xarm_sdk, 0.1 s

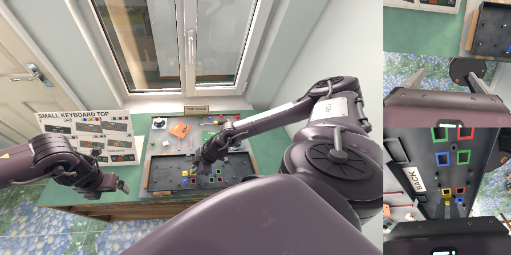R 343 -203 72, 21 35 -91, -86 50 0, 11. L 404 123 174, 0 0 -100, -50 -86 0, 110. Base. Head -33 51. Camera 119 -43 733, 52 -34 -78, -55 -84 0
right.set_servo_cartesian([342.6, -203.3, 71.6, -179.8, 24.2, -120.1])
right.set_gripper_position(84)
left.set_servo_cartesian([404.2, 123.4, 173.8, 179.9, 0.1, -30.1])
left.set_gripper_position(850)
base.move(0.0, 0.0, 0.0)
head.move(-33.2, 51.1)

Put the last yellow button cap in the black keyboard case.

right.set_servo_cartesian([342.7, -203.4, 67.9, -179.8, 24.2, -120.1])
right.set_gripper_position(57)
left.set_servo_cartesian([404.4, 123.4, 173.6, 179.9, 0.1, -30.1])
base.move(0.0, 0.1, 0.0)
